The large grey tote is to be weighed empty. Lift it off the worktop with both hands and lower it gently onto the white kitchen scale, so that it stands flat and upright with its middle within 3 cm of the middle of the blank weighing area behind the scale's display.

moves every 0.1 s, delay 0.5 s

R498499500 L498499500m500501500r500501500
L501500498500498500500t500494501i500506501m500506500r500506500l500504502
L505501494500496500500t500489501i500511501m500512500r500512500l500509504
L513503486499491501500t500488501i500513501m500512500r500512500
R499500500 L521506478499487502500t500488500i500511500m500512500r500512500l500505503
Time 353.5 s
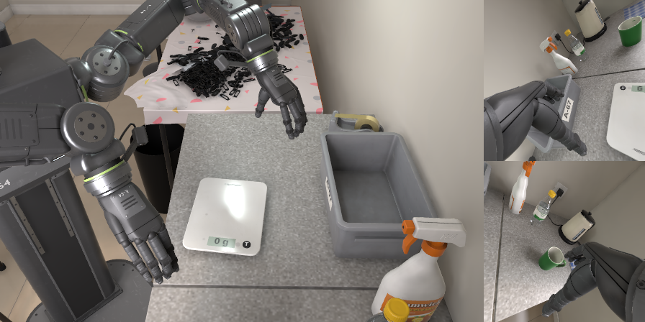C542 R465627343500600500569500428081t513490603i518589604m503590605r489590602l476588586e384560325 L516628422500600500431500572081t513510603i518411604m503410605r489410602l476412586e464588505

L528509471499483502500t500488500i500511500m500512500r500512500l501507502
L532512467499480502500t500495500i500501500m500501500r500506500l501507502
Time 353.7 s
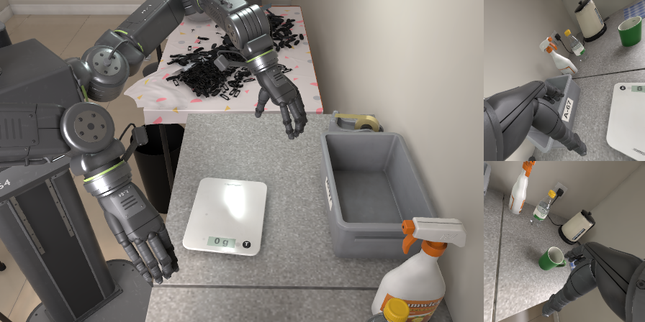C542 R465627343500600500569500428081t513490603i518589604m503590605r489590602l476588586e384560325 L516628422500600500431500572081t513509604i518413605m503412605r489412602l476413586e464588505

L529513471499481502500t501481498i500509499m500505499r500505500l500509501e547566459
Re501500500 L522511477499484502500t500497500i500503500m500503500e532546465
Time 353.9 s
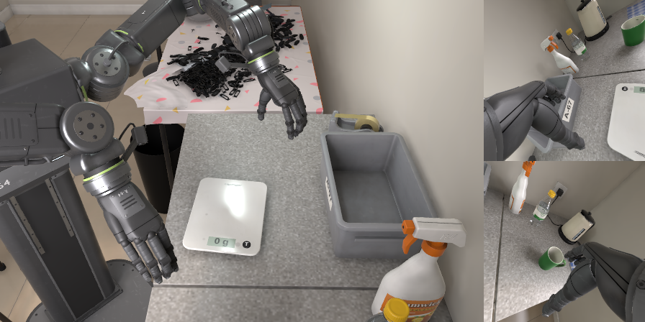C542 R464627343500600500569500428081t513490603i518589604m503590605r489590602l476588586e384560325 L518629420499600499428500569066t513500605i518422606m503421605r489421602l476420589e467590503

Re501501500 L516508483499488501500t500489498i500507499m500506499l500503500e519520475
L512505485499490500500t499506500i500499500m500502500e514504481
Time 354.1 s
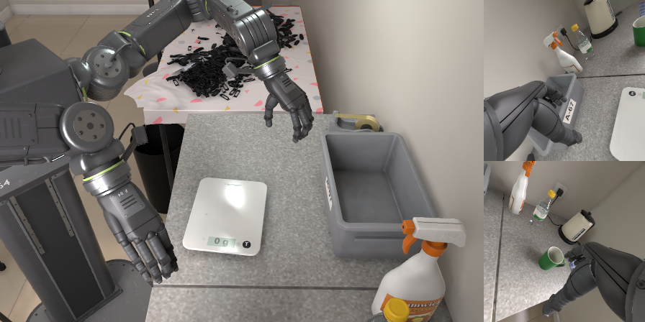C542 R465627343500600500569500428081t513490603i518589604m503590605r489590602l476588586e384560325 L523630416497600499422499562053t513493605i518429606m503428605r489428602l477422591e475595499

Re502501500 L512506485500491500500e512500482
Re502502500 L516510482500488501500t500506501e514498477
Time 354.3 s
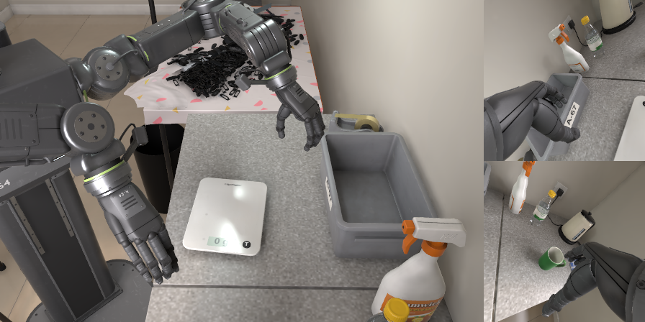C542 R465627343500600500569500428081t513490603i518589604m503590605r489590602l476588586e384560325 L529633410496600498415498552046t513488605i518430606m503429605r490431602l477428592e484606492

L522515477499484501500e517498471
Re501502500 L524518475499481502500e517497467
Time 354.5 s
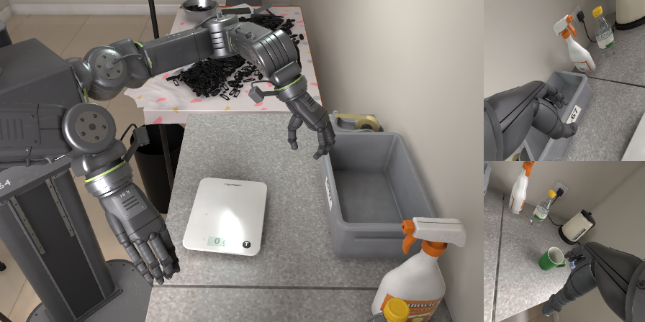C542 R465627343500600500569500428081t513490603i518589604m503590605r489590602l476588586e384560325 L532635407494600497411496545037t513483604i518434605m503433605r490433602l477431592e487611487

L523520477499481502500e516497468
L518519482499482502500e512498472
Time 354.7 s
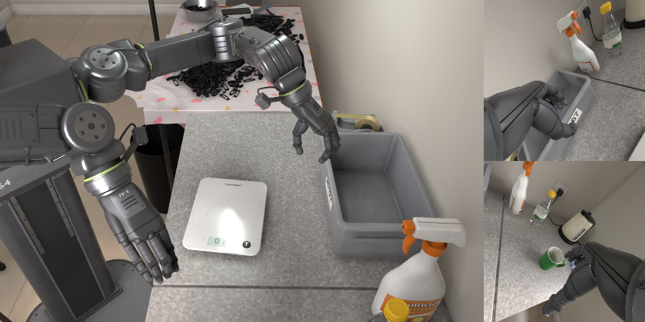C542 R464627343500600500569500428081t513490603i518589604m503590605r489590602l476588586e384560325 L534636405494600496409496540039t512486604i518434605m503434605r490433602l477431592e489611484

Re502500500 L513517486499484501500e509498477
L508514491499488501500e507500483
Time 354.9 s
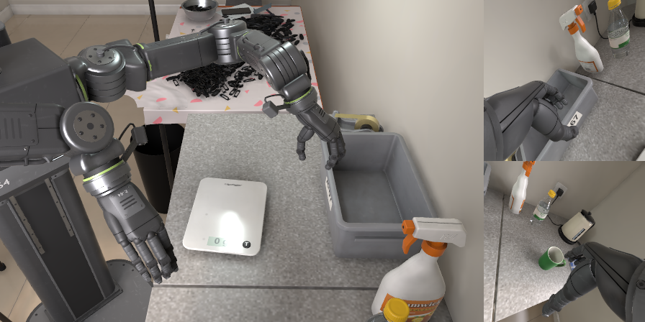C542 R465627343500600500569500428081t513490603i518589604m503590605r489590602l476588586e384560325 L538638401493600495406495533042t512488604i518433605m503434605r490433602l477431592e492611480

L504510494499492500500e505500488
L501505497499495500500e503501493
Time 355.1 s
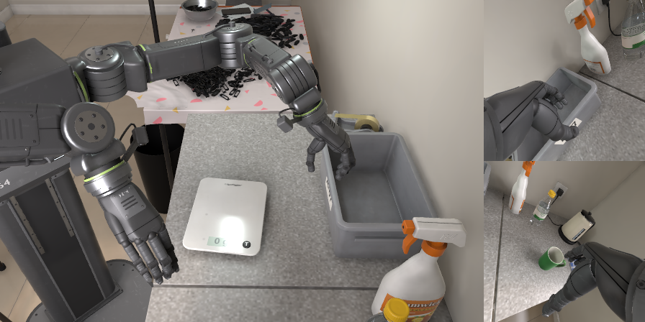C542 R465627343500600500569500428081t513490603i518589604m503590605r489590602l476588586e384560324 L543642396492599494403493521042t513488605i518433605m503434605r490433602l477431592e495610474

Le502500496
L499500500500499500500
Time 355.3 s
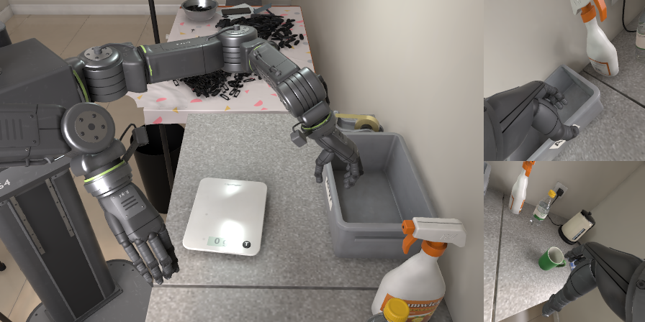C542 R465627343500600500569500428081t513490603i518589604m503590605r489590602l476588586e384560324 L546645394491599493401492511042t513488605i518433605m503434605r490433602l477431592e497610470

hold
hold
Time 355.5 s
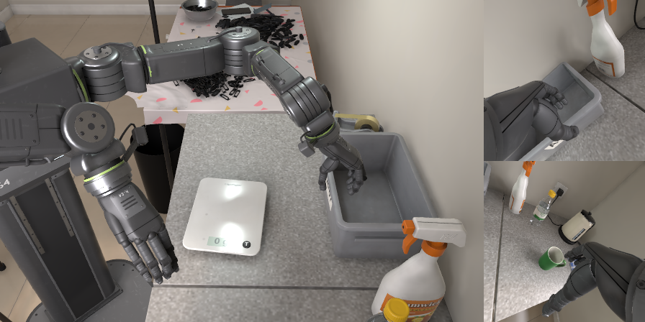C542 R465627343500600500569500428081t513490603i518589604m503590605r489590602l476588586e384560324 L547647392491599492401491506042t513488605i518433605m503434605r490433602l477431592e497610468

L498499500
hold
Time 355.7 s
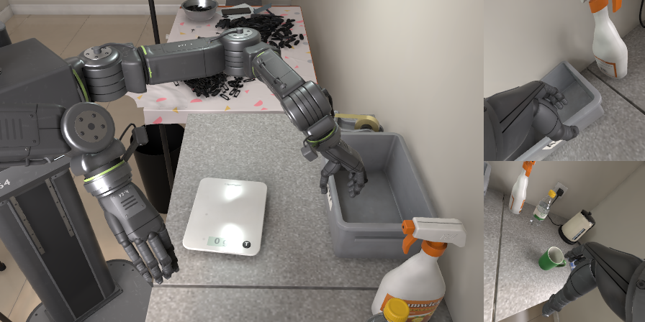C542 R465627343500600500569500428081t513490603i518589604m503590605r489590602l476588586e384560324 L547648392491599491400491504042t513488605i518433605m503434605r490433602l477431592e497610467

hold
L497498500
L496498500
L497498500
